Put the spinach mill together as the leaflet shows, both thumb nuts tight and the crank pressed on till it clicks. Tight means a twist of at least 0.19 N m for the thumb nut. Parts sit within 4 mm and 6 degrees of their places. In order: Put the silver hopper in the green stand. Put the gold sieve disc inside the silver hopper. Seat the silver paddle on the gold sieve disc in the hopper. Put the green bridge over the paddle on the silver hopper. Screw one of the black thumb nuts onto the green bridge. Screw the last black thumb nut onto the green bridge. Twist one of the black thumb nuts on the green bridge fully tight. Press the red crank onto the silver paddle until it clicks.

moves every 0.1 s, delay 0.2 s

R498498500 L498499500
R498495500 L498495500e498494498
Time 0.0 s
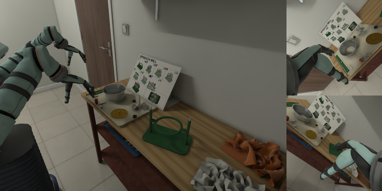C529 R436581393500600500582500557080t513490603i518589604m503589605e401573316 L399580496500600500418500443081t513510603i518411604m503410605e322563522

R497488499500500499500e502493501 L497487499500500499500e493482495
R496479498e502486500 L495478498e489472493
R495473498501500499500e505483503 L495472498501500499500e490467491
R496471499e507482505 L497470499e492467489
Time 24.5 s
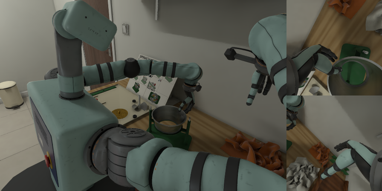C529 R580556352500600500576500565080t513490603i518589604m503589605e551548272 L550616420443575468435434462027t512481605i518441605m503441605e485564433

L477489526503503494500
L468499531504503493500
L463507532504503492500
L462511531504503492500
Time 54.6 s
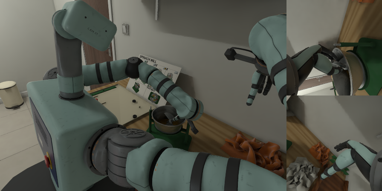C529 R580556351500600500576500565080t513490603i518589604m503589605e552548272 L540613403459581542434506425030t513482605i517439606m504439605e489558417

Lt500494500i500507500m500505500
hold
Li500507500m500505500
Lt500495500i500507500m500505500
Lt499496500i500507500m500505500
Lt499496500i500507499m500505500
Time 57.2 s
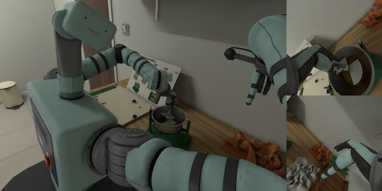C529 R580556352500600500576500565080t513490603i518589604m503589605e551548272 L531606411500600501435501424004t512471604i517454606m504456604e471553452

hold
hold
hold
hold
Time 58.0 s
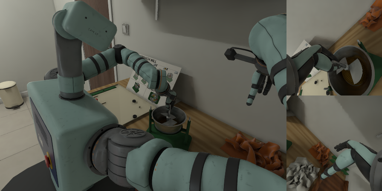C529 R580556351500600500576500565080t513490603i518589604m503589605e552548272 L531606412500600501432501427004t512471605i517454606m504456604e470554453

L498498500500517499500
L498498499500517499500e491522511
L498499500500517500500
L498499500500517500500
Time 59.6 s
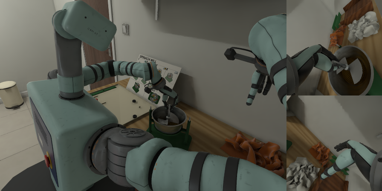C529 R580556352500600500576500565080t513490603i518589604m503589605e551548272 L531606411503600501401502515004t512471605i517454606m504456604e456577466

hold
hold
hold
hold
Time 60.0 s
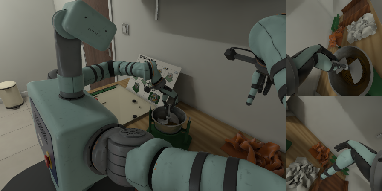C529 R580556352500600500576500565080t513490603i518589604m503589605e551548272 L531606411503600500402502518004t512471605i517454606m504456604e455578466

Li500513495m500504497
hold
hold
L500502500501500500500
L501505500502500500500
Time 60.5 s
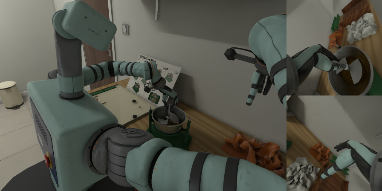C529 R580556352500600500576500565080t513490603i518589604m503589605e551548272 L531606411503600500402502518003t512471605i517454606m504456604e455578466

L500506500
L499506500
L498506500
L498506500
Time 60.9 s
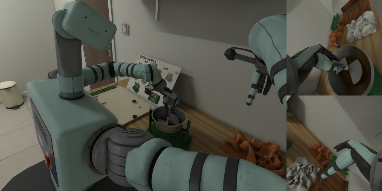C529 R580556352500600500576500565080t513490603i518589604m503589605e551548272 L532608411502600502402502518003t512471605i518454606m504456604e456579466

L498506500
L498506500
L498504499
L499501500m500503499
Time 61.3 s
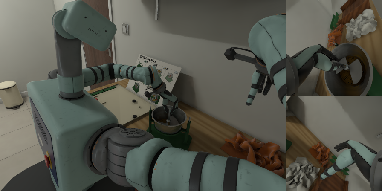C529 R580556352500600500576500565080t513490603i518589604m503589605e551548272 L532612411502600502402502518003t512471605i518454606m504456604e455581466

hold
hold
hold
hold
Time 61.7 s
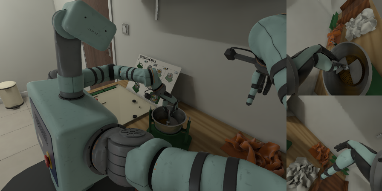C529 R580556351500600500576500565080t513490603i518589604m503589605e551548272 L532613411502600502402502518003t512471604i518454606m503456604e455583466

hold
Lt502492498i500507498m500502499
Lt500499500i500501500m500501500
Lt500501500i500499500m500499500
Lt500501500i499498500m500498500
Lt500502500i499498500m500497500
Lt500502500i500497500m500496500
L498499500t501508499i500490499m500489500
Lt501512500i500486499m500486501
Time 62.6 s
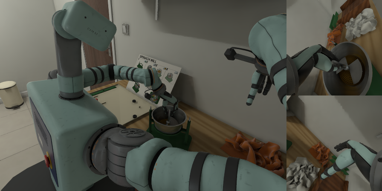C529 R580556352500600500576500565080t513490603i518589604m503589605e551548272 L532614411502600502402502518008t512473605i517451606m503454604e455583466

Lt501512500i500486499m500485501
Lt500507500
hold
hold
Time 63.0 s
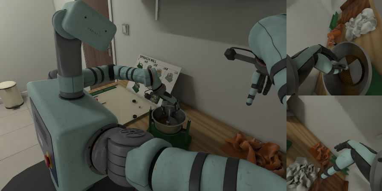C529 R580556352500600500576500565080t513490603i518589604m503589605e551548272 L532614411502600502402502518030t513483605i517439605m503441605e455583466

Lm500499500
hold
L499491499
L499478499
L495472504501498500500
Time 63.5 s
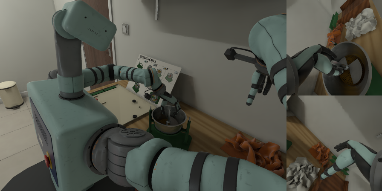C529 R580556352500600500576500565080t513490603i518589604m503589605e551548272 L532613411502600502402502518038t513486605i518435605m503436605e455583466

L488475512501494500500
L482482519502489500500
L477492525502486500500e480489511
L475498527502485501500e477493511
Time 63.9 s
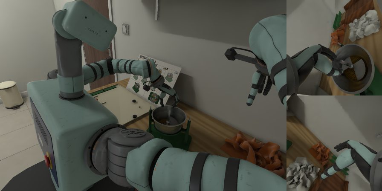C529 R580556351499600500576500565080t513490603i518589604m503589605e551548272 L529603414502600504401502511038t513486605i518435605m503435605e454575467

L475501528503484501500
L475502528503484501500
L475503527503484501500
L475503527503484501500
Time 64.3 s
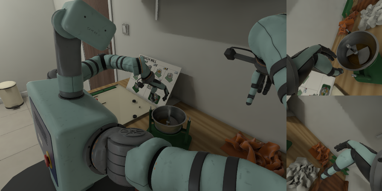C529 R580556352500600500576500565080t513490603i518589604m503589605e551548272 L518603427501600508401502487038t513486605i518435605m503435605e444570472

L475503528503483501500
L475504528503483502500
L475503528502484502500
L476503528502484502500
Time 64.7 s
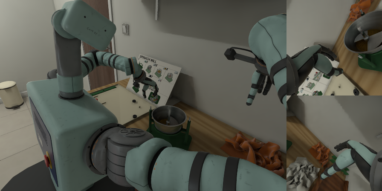C529 R580556352500600500576500565080t513490603i518589604m503589605e551548272 L508605439497599512407502463038t513486605i518435605m503435605e432566476

L475503528503484502500
L475503528503484502500
L476503527502484503500
L476503527502484503500
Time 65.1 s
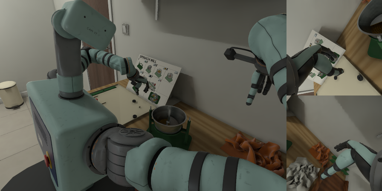C529 R580556352500600500576500565080t513490603i518589604m503589605e551548272 L497607452492599514419502442038t513486605i518435605m503435605e422562477

L476504528502484502500
L476505528502484502500
L475506528502484503500
L475507528502484503500
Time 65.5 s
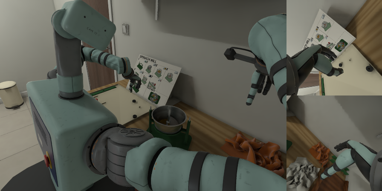C529 R580556352500600500576500565080t513490603i518589604m503589605e551548272 L486609465486598513436501423038t513486605i518435605m503435605e413560477

L476508527502484503500
L476508527502484503500
L476509528501484503500
L476510528501485502500
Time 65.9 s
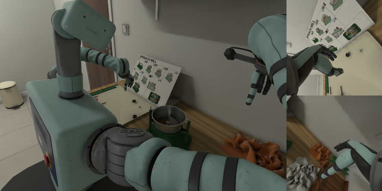C529 R580556352500600500576500565080t513490603i518589604m503589605e551548272 L476613477478597511457500410038t513486605i518435605m503435605e405559476

L475511528501485502500
L475512528501484503500
L476512528501484503500
L476513528501484503500
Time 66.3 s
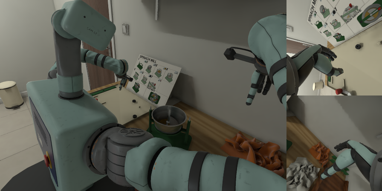C529 R580556352500600500576500565080t513490603i518589604m503589605e551548272 L465618490473596506480500402038t513486605i518435605m503435605e399559475

L476512528501484503500
L476512527500485503500
L476513527500485502500
L476513528500484502500
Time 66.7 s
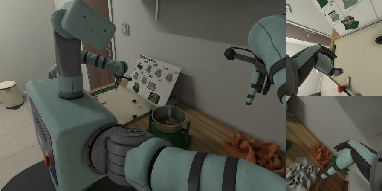C529 R580556352500600500576500565080t513490603i518589604m503589605e551548272 L454624503468595498505500400038t513486605i518435605m503435605e397561475

L476513528500484503500
L476513528500485503500
L476513528500485502500
L476512528500485502500
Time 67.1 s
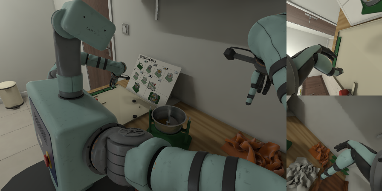C529 R580556352500600500576500565080t513490603i518589604m503589605e551548272 L444631515465593489529499404038t513486605i518435605m503435605e397564475

L476513528499484502500
L476514527499485502500
L477515527500486502500
L481515522500488502500
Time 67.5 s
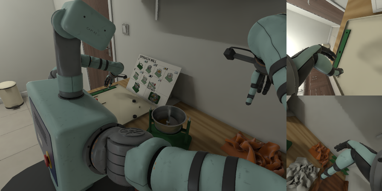C529 R580556352500600500576500565080t513490603i518589604m503589605e551548272 L433637528466592478552499414038t513486605i518435605m503435605e401569476

L488513513500492501500
L494509506501496500500
L497504503501499500500
hold
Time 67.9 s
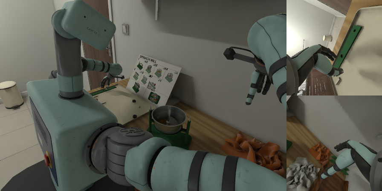C529 R580556352500600500576500565080t513490603i518589604m503589605e551548272 L426644536468590472565499424038t513486605i518435605m503435605e408576477

L500499499
hold
L500499499500500500500
hold
hold
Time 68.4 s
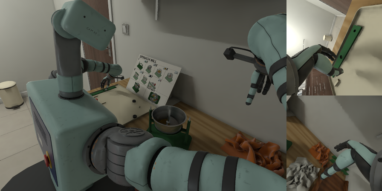C529 R580556352500600500576500565080t513490603i518589604m503589605e551548272 L425645537468591472565500424038t513486605i518435605m503435605e409577477

hold
L499498499
hold
L500498498
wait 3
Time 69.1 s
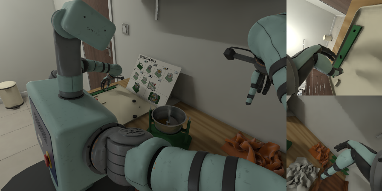C529 R580556352500600500576500565080t513490603i518589604m503589605e551548272 L426645537468591472565499424038t513486605i518435605m503435605e409577477

L500504499
L500509499
L500510499
L500508499501500500500
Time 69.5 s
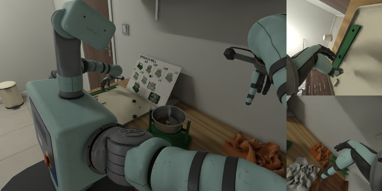C529 R580556352500600500576500565080t513490603i518589604m503589605e551548272 L426647537468591472565499424038t513486605i518435605m503435605e410578477

L500504499
L500500498
L501499496
L503498494
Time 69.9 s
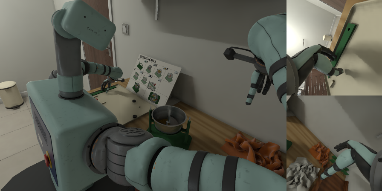C529 R580556352500600500576500565080t513490603i518589604m503589605e551548272 L426650537468591473565500424038t513486605i518435605m503435605e411580477

L505498493
L505498494
L504498494i500501500
L504498493
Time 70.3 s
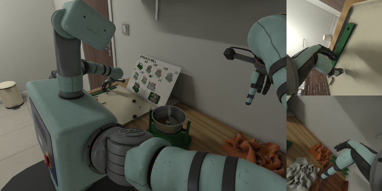C529 R580556352500600500576500565080t513490603i518589604m503589605e551548272 L428650535468591473565500424039t513486605i518435605m503435605e410580477

L505499493
L505499493
L504498493
L504498494i501502500
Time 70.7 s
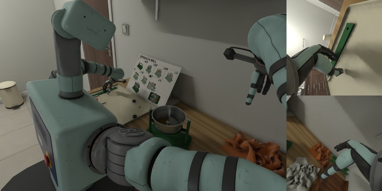C529 R580556352500600500576500565080t513490603i518589604m503589605e551548272 L430650532468591473565500424039t513486605i517435605m503435605e410579477

L502499496
L501498497
L500494499
L499490499
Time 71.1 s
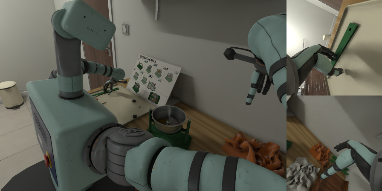C529 R580556352500600500576500565080t513490603i518589604m503589605e551548272 L431650530468591473565500424038t513486605i518435605m503435605e410579477

L497491501502500497500i499500500
L496495503505500492500i499499500
L494496503507499489500
L493496504508499487500
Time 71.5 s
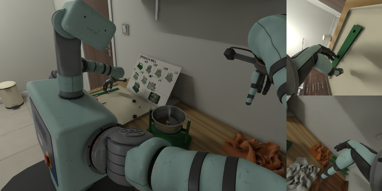C529 R580556352500600500576500565080t513490603i518589604m503589605e551548272 L431647531471592475565500424038t513486605i518436605m503435605e408577477

L492496505509500486500
L493496505509500486500
L494496505508499487500
L494496504508499488500
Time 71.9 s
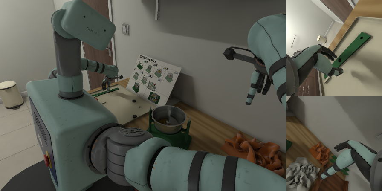C529 R579556352500600500576500565080t513490603i518589604m503589605e551548272 L429647534491599487565496424038t513486605i517436605m503435605e398573476

L495497503506499491500
L496498502504499494500
L498498501502500496500
L499498500501500498500
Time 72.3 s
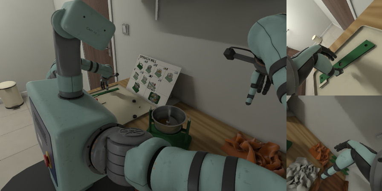C529 R579556352500600500576500565080t513490603i518589604m503589605e551548272 L428646536506600497566494425038t513486605i517436605m503435605e390569473

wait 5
Lt500501500i500498500m500501500
Lt500506501i499492501m500508497
Lt500514501i497484501m501521483
Lt500521500i496482500m502527466
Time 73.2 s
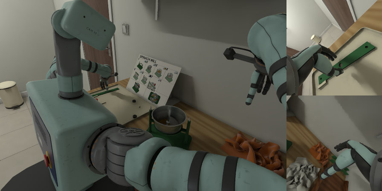C529 R580556352500600500576500565080t513490603i518589604m503589605e551548272 L427646536509600499565493425039t513486605i517435605m503436605e388569473

Lt500519498i496483498m502518466
Lm501508474
Lm500501489
Lm500501494
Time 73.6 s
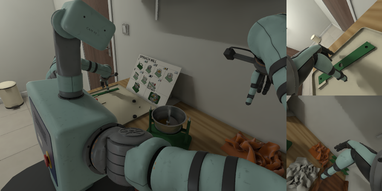C529 R580556352500600500576500565080t513490603i518589604m503589605e551548272 L427646536509600499565493425056t512507604i513414605m505462572e388569473

hold
Lt500495501i500506500
Lt501491499i500512493
Lt500488495i500512492
Lt500487488i500511486
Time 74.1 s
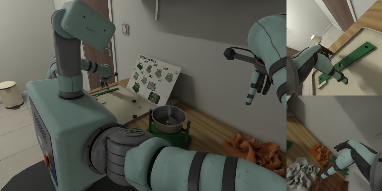C529 R580556352500600500576500565080t513490603i518589604m503589605e551548272 L427646536509600499565493425058t512509604i513414605m505463563e388569473

Lt500488487i501510491
Lt500489491i500503495
Lt500496496i500503499
Lt500497499i500502500
